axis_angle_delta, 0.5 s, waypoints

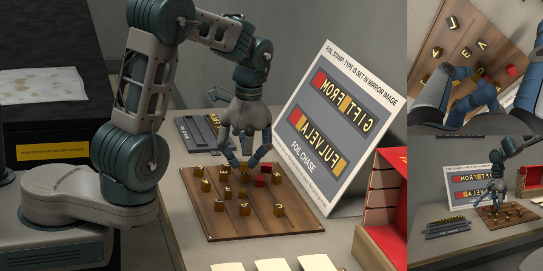R 484 64 58, 0 0 -100, 98 -19 0, 16, tips 0 -17 158, 125 0 137, 0 18 158, 24 0 98. Base. Camera -18 -1222 758, 27 87 -42, 96 -28 5

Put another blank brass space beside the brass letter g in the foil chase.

position: -2.3 13.7 0.0; rotation: 0.07 -0.01 1.00 5.7; gripper: 0.1; thumb: 0.0 0.5 -0.2; index: 0.1 0.0 -0.1; middle: 0.0 -0.8 -0.4; ring: 0.0 0.0 0.0
base: 0.0 0.0 0.0
